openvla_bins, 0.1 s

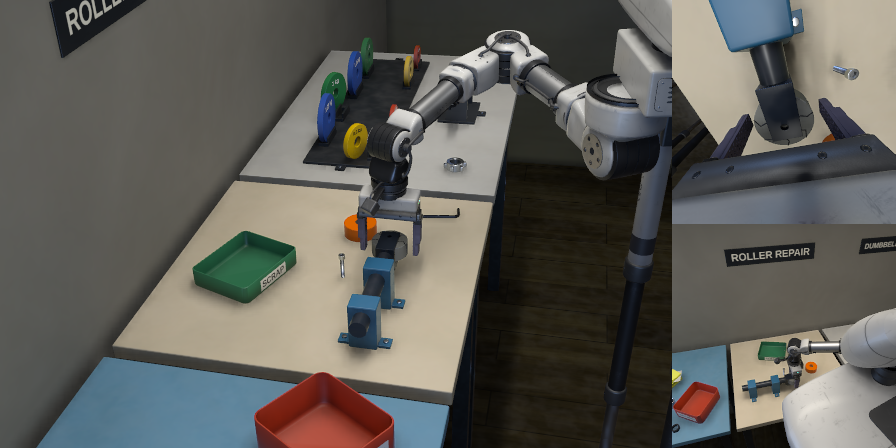R 105 42 1699, 4 85 52, -97 -10 23, 93. Base. Camera 984, -5 -86 -52

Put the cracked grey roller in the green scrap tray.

128 128 128 128 128 128 215 128 128 128
